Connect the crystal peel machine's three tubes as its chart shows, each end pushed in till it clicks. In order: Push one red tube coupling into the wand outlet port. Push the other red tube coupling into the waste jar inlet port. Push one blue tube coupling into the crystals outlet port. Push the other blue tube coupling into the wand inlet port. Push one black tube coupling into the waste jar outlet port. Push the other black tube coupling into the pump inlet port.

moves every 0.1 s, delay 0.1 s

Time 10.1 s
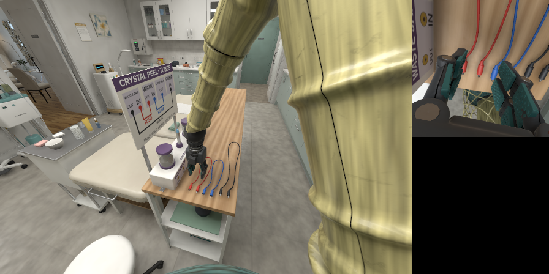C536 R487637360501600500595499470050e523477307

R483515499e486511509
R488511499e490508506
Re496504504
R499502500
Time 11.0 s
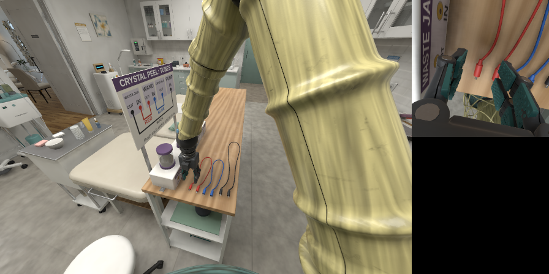C536 R482642359500600500596500471050e518480310

R502518496500507500500
R501524496500508500500
R500524497500507500500
R501520498
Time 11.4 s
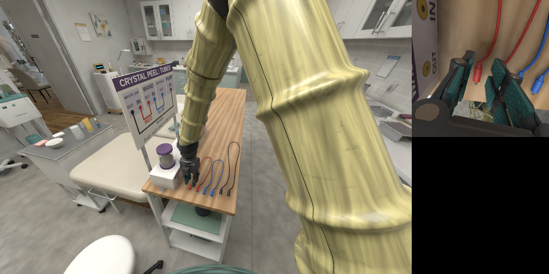C536 R482651358500600500592500461028e513485314

R500515499500500500493
R499508500500492500500e499506506
R498502501500485500479e504502504
R498500501500488500500
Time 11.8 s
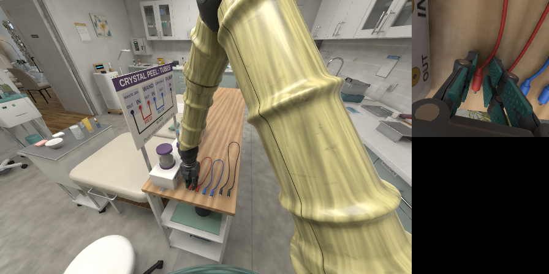C536 R482655358500600500596500471012e513488317

hold
hold
hold
hold
hold
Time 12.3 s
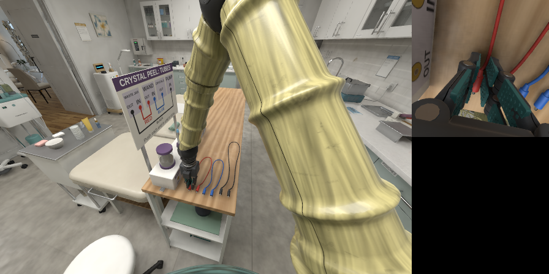C536 R482655358500600500597500475012e513488318

hold
hold
hold
R500491500
